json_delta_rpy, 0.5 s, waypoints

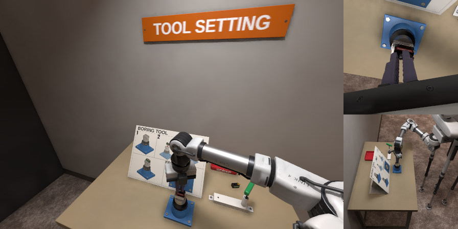R 625 -9 146, 0 0 -100, 20 -98 0, 9. Base. Camera 262 5 640, 91 5 -41, 5 -100 0

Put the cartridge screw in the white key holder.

{"arm": {"position": {"x": -0.1, "y": 0.3, "z": 0.1}, "rotation": {"roll": -0.4, "pitch": 0.3, "yaw": 58.2}, "grip": 0.00}}
